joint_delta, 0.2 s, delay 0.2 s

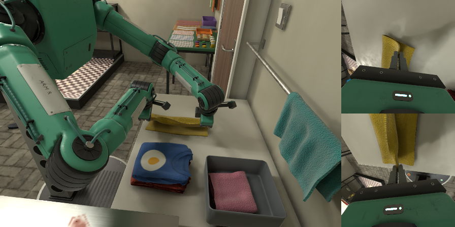R joints 53 34 -88 119 57 -60 84, 392 6 51, -1 47 -88, 0 -88 -47, 4. L joints 63 -5 -79 54 44 -108 57, 640 -3 52, 0 48 -88, 1 -88 -48, 4. Torso joints 685. Base. Camera 561 -734 571, -8 83 -55, 99 11 3

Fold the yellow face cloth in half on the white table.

R467527500484499571454496 L494458475427480511486502 B500500500
